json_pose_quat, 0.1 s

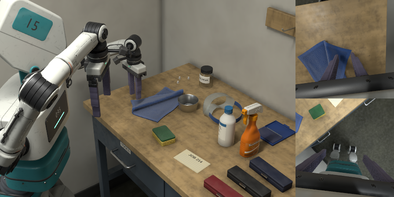R 304 24 1183, 0 0 -100, 0 -100 0, 128. L 317 502 931, 0 0 -100, -71 71 0, 41. Camera 692 -1199 1981, -16 84 -53, 99 17 -2
{"right": {"position": [0.304, 0.024, 1.183], "rotation": [0.001, -1.000, 0.000, 0.000], "gripper": 0.128}, "left": {"position": [0.317, 0.502, 0.931], "rotation": [0.001, 0.382, -0.924, 0.001], "gripper": 0.041}}

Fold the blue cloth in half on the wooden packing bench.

{"right": {"position": [0.304, 0.025, 1.184]}, "left": {"position": [0.309, 0.516, 0.911], "rotation": [0.001, 0.374, -0.927, 0.001]}}
